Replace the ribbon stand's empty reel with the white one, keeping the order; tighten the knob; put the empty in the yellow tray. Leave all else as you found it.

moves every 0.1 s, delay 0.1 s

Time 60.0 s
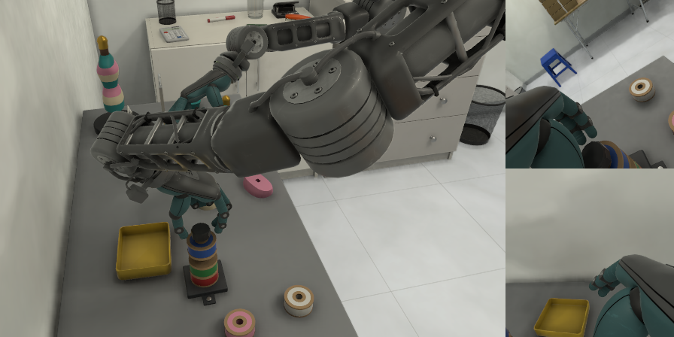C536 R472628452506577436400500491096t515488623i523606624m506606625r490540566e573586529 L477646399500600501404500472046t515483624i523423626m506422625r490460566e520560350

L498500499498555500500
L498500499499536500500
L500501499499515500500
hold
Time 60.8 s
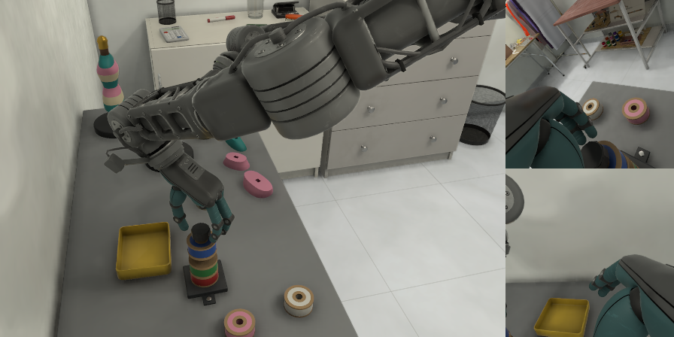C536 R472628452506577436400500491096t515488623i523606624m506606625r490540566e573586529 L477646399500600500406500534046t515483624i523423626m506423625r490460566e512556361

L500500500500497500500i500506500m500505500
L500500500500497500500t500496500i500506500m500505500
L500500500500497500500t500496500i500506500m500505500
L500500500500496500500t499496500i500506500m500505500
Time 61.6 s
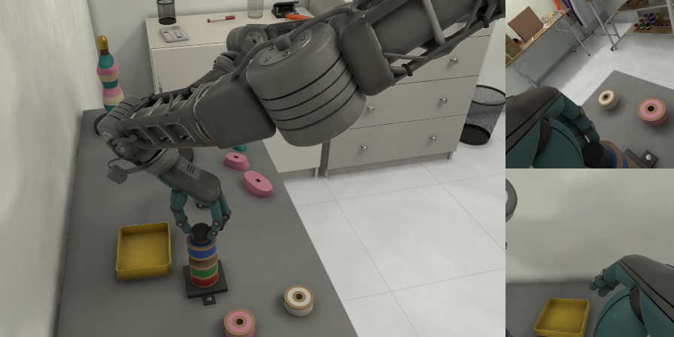C536 R472628452506577436400500491096t515488623i523606624m506606625r490540566e573586529 L477646399500600500400500499029t515476625i524432626m506431626r490460566e514556358

L500500501500442500500t503472490i498516495m499514494e524508461
L500499501500442500500r500500497
L500499502501442501500m500514495r500500497
L500499502501442501500r500500497e539505457
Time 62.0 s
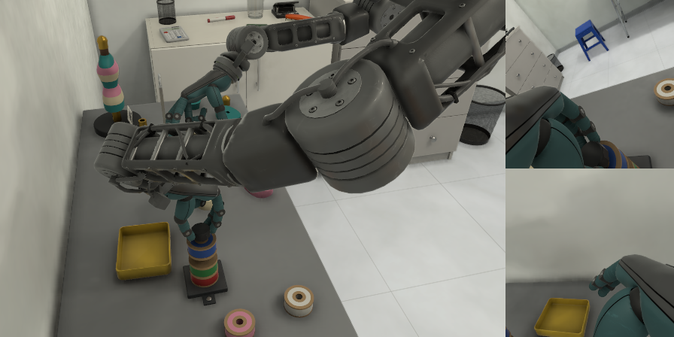C536 R472628452506577436400500491096t515488623i523606624m506606625r490540566e573586529 L477646399500600499431500428025t515473624i524434625m506433625r490459563e523560344

L501499502501442501500r500500497
L500499502501443500500
L501499502501447500500t503472491r500499497
L501499502501452500500e536509483
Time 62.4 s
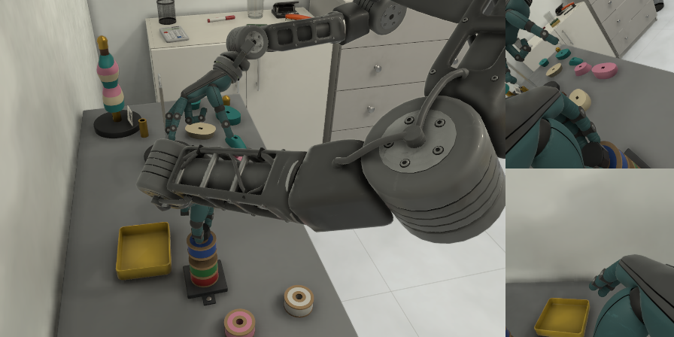C536 R472628452506577436400500491096t515488623i523606624m506606625r490540566e573586529 L477646399500600499503499400025t515474624i524435625m507434625r490459559e539562328

L501499502501457501500e539520492
L501499502501458501500t504472490r500499498
L500499502501459500500
L500499501501458500500
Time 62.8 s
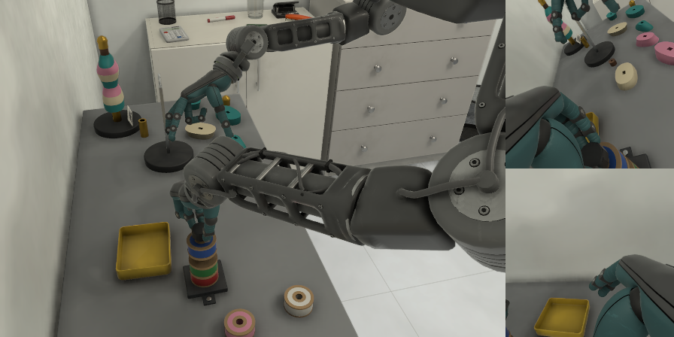C536 R472628452506577436400500491096t515488623i523606624m506606625r490540566e573586529 L477645400500600500559500420025t514474624i524435625m507433625r490458557e553567324

L500501501500455500500
L500501501500450500500
L499501500500446500500
L499501500500443500500
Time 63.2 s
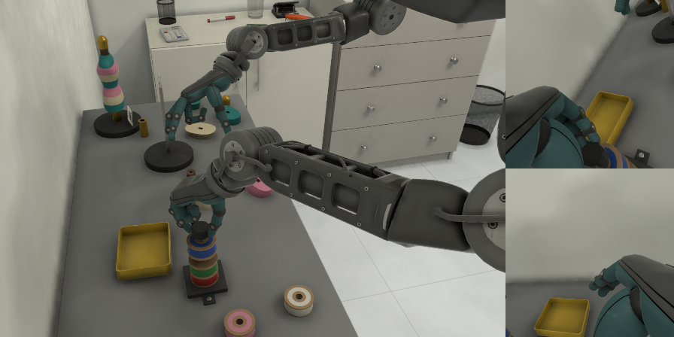C536 R472628452506577436400500491096t515488623i523606624m506606625r490540566e573586529 L477645400500600501595500470024t515474624i524435625m507433625r490458556e566578330

L499501500499441500500
L500501500499441500500
L500501500499441500500e496523567
L500500500499441499500
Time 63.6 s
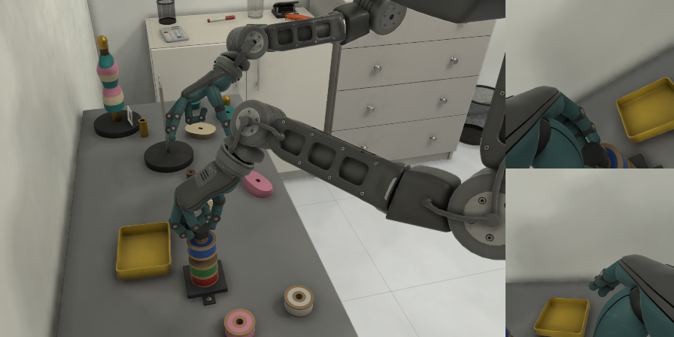C536 R472628452506577436400500491096t515488623i523606624m506606625r490540566e573586529 L477645400499600501588500547024t515474624i524435625m507433625r490458556e572593352

L500500500499440499500
L500500501499441499500e474503564
L501500501499455499500e474498542
L501500501499477499500
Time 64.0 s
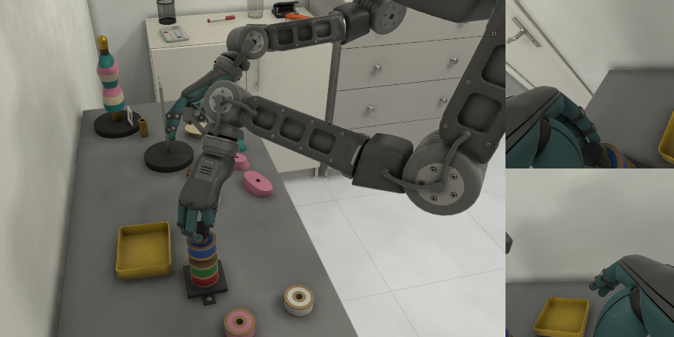C536 R472628452506577437400500491096t515488623i523606624m506606625r490540566e573586529 L476645400499600501528500596024t515474624i524435625m507433625r490458556e566597378

hold
hold
L500500501
Rt500506501i501490501m500493500 L500499500500500499500
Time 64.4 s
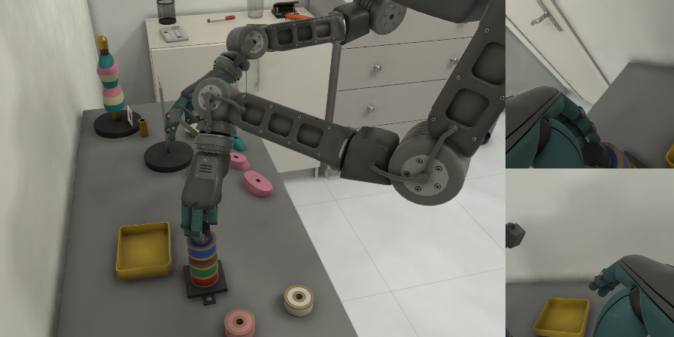C536 R472628452506577436400500491096t515488623i523606624m506606625r490540566e573586529 L477645400499600500517500599024t515474624i524435625m507433625r490458556e562597383

Rt500512501i501485501m500488500 L500496500
Rt500513501i500486500m500488500 L500492500
Rt500512500i500496500m500488500 L500487500
Rt500505500i500497500m500495500 L501483498500500501500
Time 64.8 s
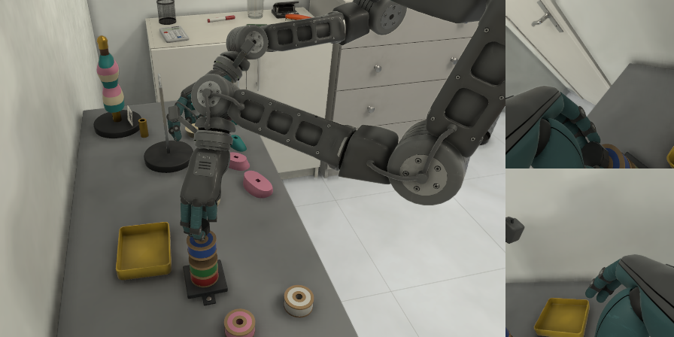C536 R472628452506577436400500491077t515500624i524590625m506594625r490540566e573586529 L477643400500600500517500599024t515474624i524435625m507433625r490458556e562596383

Rt500501500m501500500 L503479493501501502500
R500500498t500509500i500493500m500497500r500500499 L506479484502503505500
R501502491t500502500i500499500m500499500r500501500e496501500 L509482471503506509500
R502504480t500510500i500497500m500494500r500501499e494504497 L513486459505508512500e539501454
